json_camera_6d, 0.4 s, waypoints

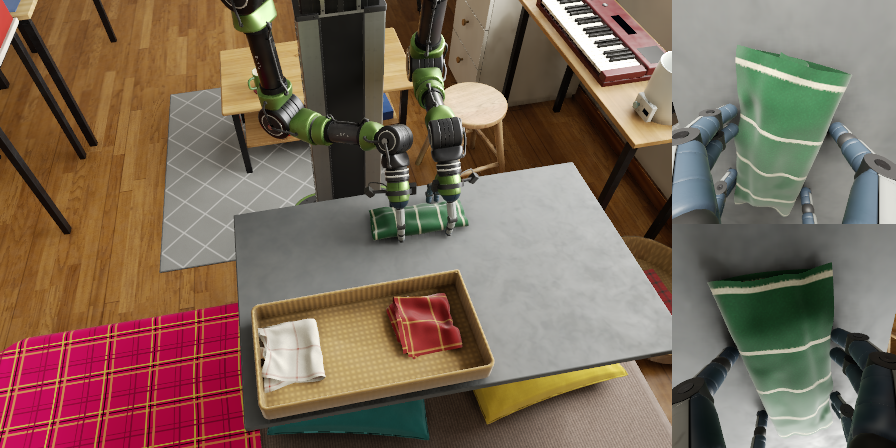R 169 -13 1412, 11 62 78, -4 -78 63, 102, tips 0 -60 146, 12 58 147, -12 59 147. L 283 -28 1419, -1 63 77, 24 75 -61, 101, tips 0 60 146, 12 -58 147, -12 -59 147. Base. Camera 1115, -5 -63 -78
{"right": {"position": [0.169, -0.013, 1.412], "rotation": [-0.993, 0.096, 0.061, -0.037, -0.778, 0.627], "gripper": 0.102, "thumb": [0.000, -0.060, 0.146], "index": [0.012, 0.058, 0.147], "middle": [-0.012, 0.059, 0.147]}, "left": {"position": [0.283, -0.028, 1.419], "rotation": [0.970, -0.181, 0.161, 0.242, 0.751, -0.614], "gripper": 0.101, "thumb": [0.000, 0.060, 0.146], "index": [0.012, -0.058, 0.147], "middle": [-0.012, -0.059, 0.147]}, "base": [0.000, 0.000, 0.000]}

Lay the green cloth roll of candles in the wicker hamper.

{"right": {"position": [0.169, -0.010, 1.415], "rotation": [-0.993, 0.104, 0.057, -0.046, -0.777, 0.628], "gripper": 0.092, "thumb": [0.000, -0.053, 0.146], "index": [0.012, 0.050, 0.146], "middle": [-0.012, 0.051, 0.147]}, "left": {"position": [0.283, -0.027, 1.422], "rotation": [0.969, -0.190, 0.156, 0.246, 0.749, -0.615], "gripper": 0.092, "thumb": [0.000, 0.052, 0.146], "index": [0.012, -0.050, 0.146], "middle": [-0.012, -0.051, 0.147]}, "base": [0.000, 0.000, 0.000]}
